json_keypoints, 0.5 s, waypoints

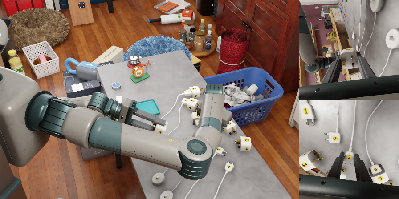R 517 -623 34, 17 -3 -99, 16 99 0, 31. L 372 -445 136, 20 -94 -29, -5 28 -96, 44. Camera -546 -887 1151, 67 35 -65, 45 -89 -2
{"right": {"points": [497.0, -619.8, 152.6, 513.2, -648.6, 34.4, 521.4, -598.3, 34.3]}, "left": {"points": [347.7, -332.5, 170.3, 370.0, -435.8, 105.0, 373.4, -454.0, 166.5]}}

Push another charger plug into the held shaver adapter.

{"right": {"points": [462.1, -608.3, 213.5, 481.3, -612.0, 93.5, 465.9, -576.1, 96.3]}, "left": {"points": [347.2, -332.1, 170.6, 370.0, -437.2, 111.4, 372.6, -451.8, 161.0]}}
